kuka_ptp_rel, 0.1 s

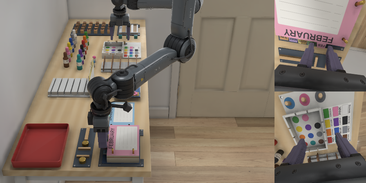R joints -22 -9 16 115 0 -93 -108, 289 -306 91, 0 4 -100, -100 0 0, 75. L joints -4 -3 45 93 -21 -89 -24, 308 482 50, -1 0 -100, -1 100 0, 33. Torso joints 678. Base. Camera 184 1458 872, 1 -84 -54, -100 -1 1

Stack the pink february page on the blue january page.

; hold
